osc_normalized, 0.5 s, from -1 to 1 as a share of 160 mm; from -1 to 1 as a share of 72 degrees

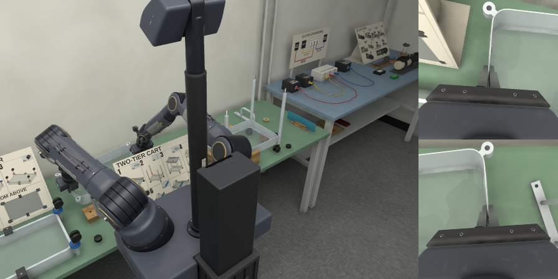R 716 -132 764, 47 5 -88, 10 -100 0, 3. L 680 239 763, 47 5 -88, 10 -100 0, 3. Base. Camera -630 420 1791, 67 -51 -55, -61 -80 -1

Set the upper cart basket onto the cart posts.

[-0.039, -0.003, 0.606, 0.003, -0.003, -0.025, 0.99, 0.034, 0.001, 0.601, 0.001, -0.001, -0.023, 0.99, 0.000, 0.000, 0.000]
